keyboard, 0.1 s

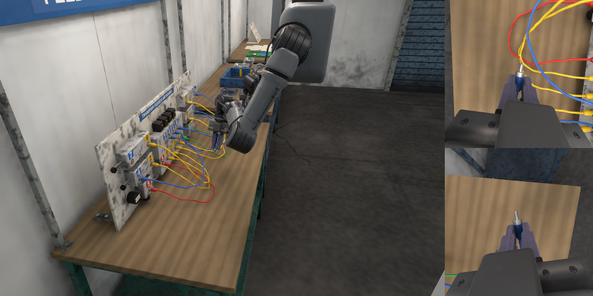R 131 696 1759, -11 89 45, 99 7 9, 14. L -41 682 1209, -20 93 -32, -94 -8 34, 14. Base. Camera 871, -1 49 87, 100 2 0

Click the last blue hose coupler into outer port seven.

R> a9 r8 s14 q4 j1 x14 L> a2 r9 s9 e1 j1 x14
